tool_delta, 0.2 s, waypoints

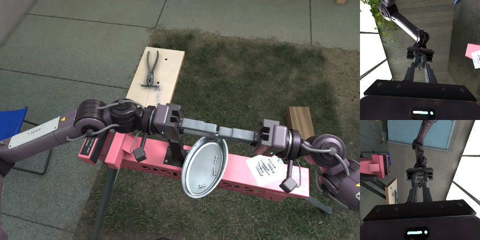R 68 509 249, -97 0 23, -5 -98 -21, 12. L 39 509 256, 97 0 -23, 4 99 16, 25. Camera 878, -5 87 49, 100 6 0

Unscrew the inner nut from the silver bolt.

R499500500500500585488 L500500498500500585500
